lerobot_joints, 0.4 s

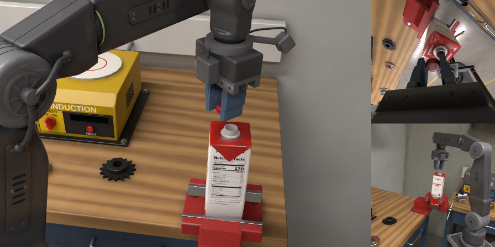R joints -13 6 84 0 90 -164, 385 38 329, 0 0 -100, -5 -100 0, 27. Camera -29 -396 699, 51 65 -56, 80 -60 2
{"j1.pos": -12.9, "j2.pos": 6.4, "j3.pos": 83.9, "j4.pos": -0.2, "j5.pos": 89.8, "j6.pos": -164.5, "grip.pos": 29}

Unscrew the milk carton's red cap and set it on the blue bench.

{"j1.pos": -27.1, "j2.pos": 9.4, "j3.pos": 81.5, "j4.pos": -0.1, "j5.pos": 89.3, "j6.pos": -159.5, "grip.pos": 0}
